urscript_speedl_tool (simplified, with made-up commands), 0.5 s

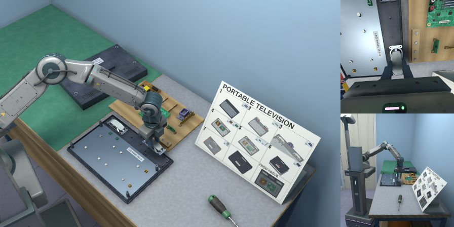R -74 1203 910, 0 100 0, 68 0 74, 26. Base. Camera 1286, -1 75 66, 100 1 0

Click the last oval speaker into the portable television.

speedl(in_tool([-0.023, -0.015, 0.010, -0.01, 0.00, -0.02]), a=5)
rq_move(255)
set_base([0.000, 0.000, 0.000])
